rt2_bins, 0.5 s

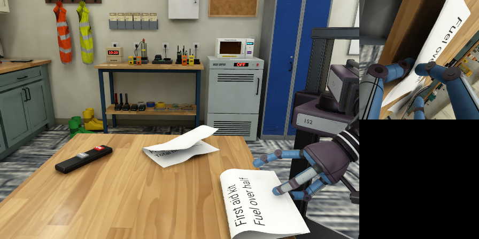R 665 78 943, 54 -55 -64, 45 -46 77, 47, tips 0 -14 147, 1 1 142, -68 39 147. Camera 1148 289 1260, -65 -69 -31, -73 68 1

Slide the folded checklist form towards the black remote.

0 128 128 165 126 126 128 172 128 128 128 128 128 128 128 128 128
